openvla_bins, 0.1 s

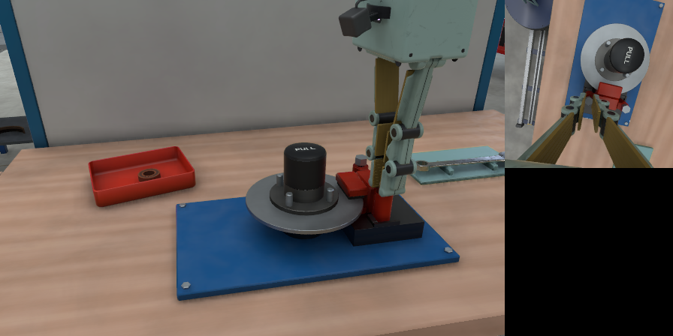R 183 9 563, 3 90 44, -24 -43 87, 15. Camera 372, -3 -90 -44

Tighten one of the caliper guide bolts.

128 128 128 129 156 142 0
